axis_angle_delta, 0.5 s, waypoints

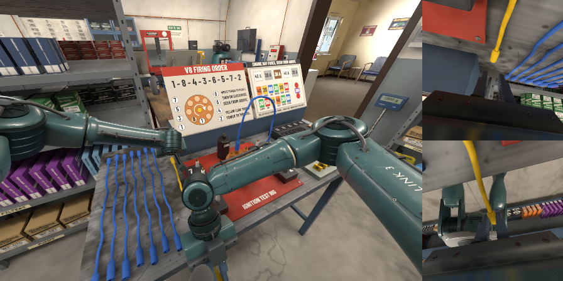R 218 -28 909, -47 -19 -86, 40 -92 -1, 14. L 638 150 943, 66 25 -70, -36 93 0, 23. Base. Camera 118 -5 1343, 83 -4 -55, -5 -100 0

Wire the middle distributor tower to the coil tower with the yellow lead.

right position: 0.0 0.1 0.0; rotation: -0.18 0.94 0.28 0.1; gripper: 0.0
left position: -0.2 0.0 -4.9; rotation: -0.03 -0.01 -1.00 2.6
base: 0.0 0.0 0.0
